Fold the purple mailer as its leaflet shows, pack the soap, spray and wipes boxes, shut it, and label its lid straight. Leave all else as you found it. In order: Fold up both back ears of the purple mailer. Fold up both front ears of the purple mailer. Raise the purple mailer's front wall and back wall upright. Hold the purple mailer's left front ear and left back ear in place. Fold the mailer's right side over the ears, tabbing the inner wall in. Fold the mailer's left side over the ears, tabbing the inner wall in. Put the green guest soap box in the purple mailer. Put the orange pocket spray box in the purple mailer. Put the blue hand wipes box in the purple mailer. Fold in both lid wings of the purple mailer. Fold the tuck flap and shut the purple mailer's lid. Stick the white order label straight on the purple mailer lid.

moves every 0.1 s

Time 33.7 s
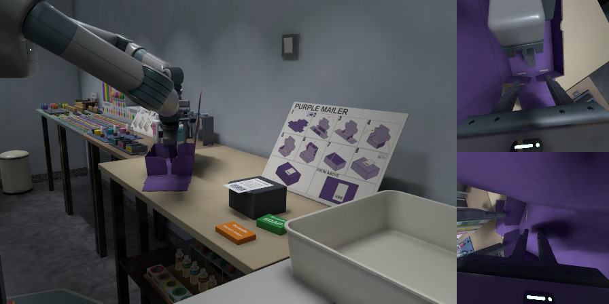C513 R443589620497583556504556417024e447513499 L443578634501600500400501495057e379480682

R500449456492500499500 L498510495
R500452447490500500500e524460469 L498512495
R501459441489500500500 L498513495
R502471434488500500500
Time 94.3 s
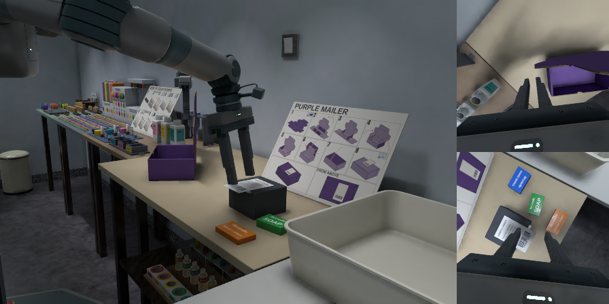C513 R509569476519598493439506421065e441478419 L455553639500600501506501400018e383465681

R557514458488512495500e520507532
R551526469489511495500
R541535480491509495500
R526537490
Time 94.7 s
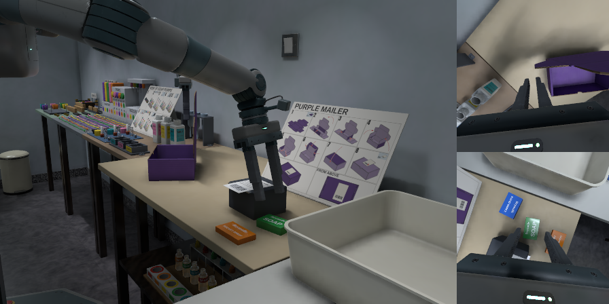C513 R524577466521596480431500428065e446482429 L455553639500600501506501400018e383465681

R513531496
R505519499498501498500
R500509500499500499500
hold
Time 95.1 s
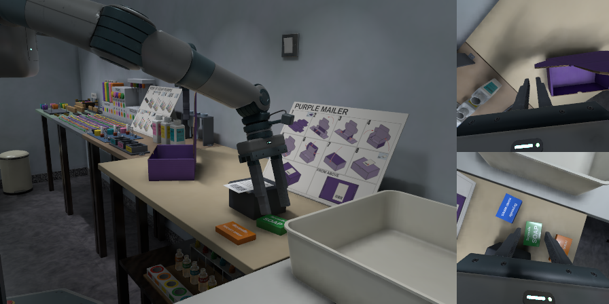C513 R527584466522595478430500429065e448486434 L455553639500600501506501400018e383465681

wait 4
R498498501 L499499501
hold
hold
R499498501
hold
hold
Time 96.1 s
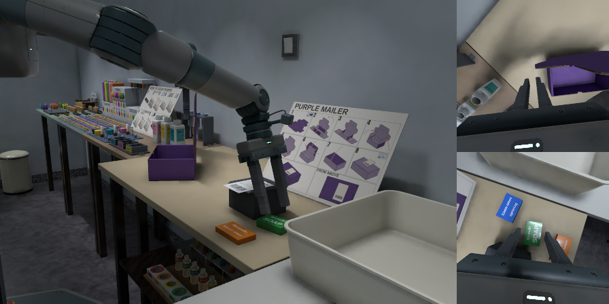C513 R527584466522595478430500429065e448486435 L455553639500600501506501400018e383465681

R499496501502500502500
R500494502504500504500
R500489502508500508500
R500487502512500512500
